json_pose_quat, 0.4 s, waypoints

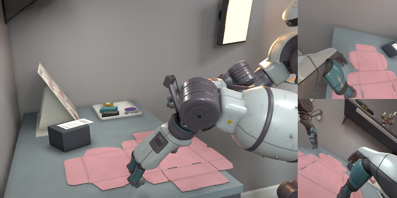R 696 91 973, 59 5 -80, 80 9 60, 119, tips 21 -14 152, 30 129 153, 6 130 155. L 877 374 936, -20 -73 -66, -87 -17 46, 95, tips 21 0 153, 30 -116 154, 6 -116 154. Base. Camera 1026 1145 1283, -18 -96 -22, -98 19 -5
{"right": {"position": [0.696, 0.091, 0.973], "rotation": [0.214, 0.634, 0.707, 0.230], "gripper": 0.119, "thumb": [0.021, -0.014, 0.152], "index": [0.030, 0.129, 0.153], "middle": [0.006, 0.130, 0.155]}, "left": {"position": [0.877, 0.374, 0.936], "rotation": [0.391, 0.755, -0.510, 0.133], "gripper": 0.095, "thumb": [0.021, 0.000, 0.153], "index": [0.030, -0.116, 0.154], "middle": [0.006, -0.116, 0.154]}, "base": [0.000, 0.000, 0.000]}

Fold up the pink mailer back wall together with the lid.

{"right": {"position": [0.624, 0.207, 0.959], "rotation": [0.366, 0.562, 0.625, 0.399], "thumb": [0.021, -0.013, 0.152], "index": [0.030, 0.129, 0.154], "middle": [0.006, 0.129, 0.155]}, "left": {"position": [0.933, 0.381, 0.932], "rotation": [0.562, 0.700, -0.374, 0.234], "gripper": 0.096, "index": [0.030, -0.115, 0.154], "middle": [0.006, -0.116, 0.155]}}
